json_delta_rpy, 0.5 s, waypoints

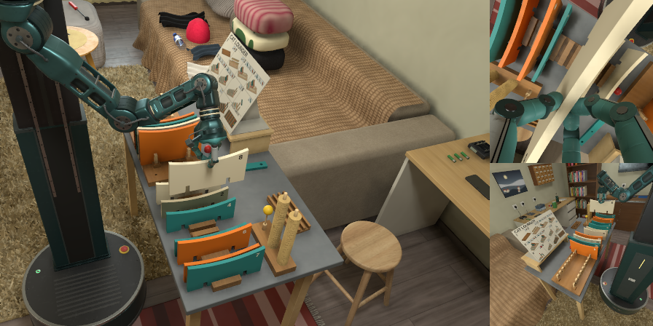R 307 437 1115, 1 0 -100, -100 1 -1, 5, tips 0 -19 153, 6 4 148, -6 3 151. Base. Camera 1245 47 2014, -66 36 -66, 39 91 11

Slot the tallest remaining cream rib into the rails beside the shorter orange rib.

{"arm": {"position": {"x": 1.1, "y": 6.2, "z": -2.4}, "rotation": {"roll": -0.3, "pitch": 0.1, "yaw": 0.0}, "thumb": {"thumb_x": 0.0, "thumb_y": 23.2, "thumb_z": -12.2}, "index": {"index_x": -14.7, "index_y": -8.8, "index_z": -10.7}, "middle": {"middle_x": 22.8, "middle_y": -12.9, "middle_z": -17.9}}, "base": {"forward": -74.6, "left": -3.2, "turn_left": 5.9}}
